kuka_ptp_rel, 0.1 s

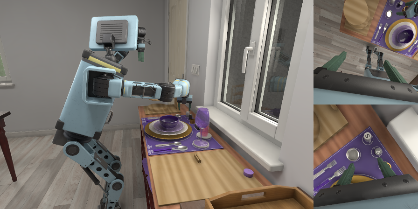R joints 106 5 -84 55 -97 70 -10, 643 25 100, 16 28 -95, 86 -50 -1, 68. L joints 159 50 -86 107 131 -115 68, 355 245 470, 0 0 -100, 0 -100 0, 110. Torso joints 413. Base. Camera 79 -1151 524, 27 92 -29, 96 -28 -1

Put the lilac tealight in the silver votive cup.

R: PTP_REL {A1 0.61, A2 2.11, A3 0.14, A4 0.53, A5 -0.07, A6 0.60, A7 1.09}
R: GRIP(64.8)
L: PTP_REL {A1 0.01, A2 -0.05, A3 0.00, A4 -0.01, A5 0.01, A6 0.01, A7 0.03}
